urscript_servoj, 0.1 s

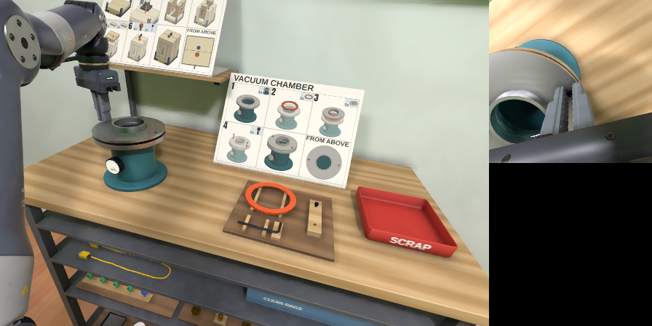R joints -11 38 44 0 99 -139, 586 101 164, -1 -1 -100, 50 86 -1, 9. Torso joints 326. Base. Camera -45 -267 405, 88 -2 -48, 2 -100 8
servoj([-0.1906, 0.6605, 0.7594, -0.0049, 1.7315, -2.4247])
rq_move(235)
set_torso([0.326])
set_base([0.000, 0.000, 0.0000])

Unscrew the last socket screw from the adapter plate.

servoj([-0.1906, 0.6621, 0.7569, -0.0057, 1.7342, -2.4230])
rq_move(255)
